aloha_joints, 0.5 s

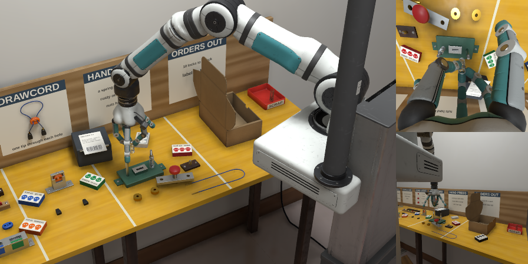R joints -19 62 73 0 45 -6, 667 214 156, -1 0 -100, 90 43 -1, 11, tips 0 -14 146, 91 -29 145, 8 11 146, -8 11 146, -99 -32 141. Torso joints 868. Base. Camera -624 1204 1370, 57 -57 -59, -71 -71 0
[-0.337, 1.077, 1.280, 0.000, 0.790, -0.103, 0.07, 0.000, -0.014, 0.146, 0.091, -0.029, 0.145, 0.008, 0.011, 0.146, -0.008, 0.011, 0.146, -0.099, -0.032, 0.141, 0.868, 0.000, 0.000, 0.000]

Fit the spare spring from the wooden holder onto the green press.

[-0.356, 1.138, 1.197, 0.004, 0.807, -0.086, 0.00, 0.000, -0.006, 0.141, 0.090, -0.029, 0.145, 0.004, 0.005, 0.142, -0.004, 0.005, 0.142, -0.100, -0.032, 0.140, 0.868, 0.000, 0.000, 0.000]
